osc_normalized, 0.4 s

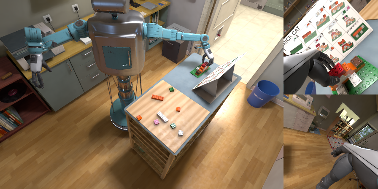R 476 -318 442, 0 0 -100, 100 0 0, 96, tips 15 -12 123, 21 106 124, 4 106 125. L -104 732 93, 0 0 -100, -71 -70 1, 34, tips 15 -20 125, 24 -69 125, 6 -68 126. Base. Camera 1047 257 1099, -60 -5 -80, -8 100 -1

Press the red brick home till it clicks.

[0.000, 0.000, 0.000, 0.000, 0.000, 0.000, -1.00, 0.000, 0.000, 0.000, 0.000, 0.000, 0.000, 0.000, 0.000, 0.000, 0.121, 0.115, 0.099, 0.000, 0.000, 0.000, -0.10, -0.001, 0.030, -0.003, 0.000, -0.050, 0.000, 0.000, -0.057, -0.006, 0.000, 0.000, 0.000]
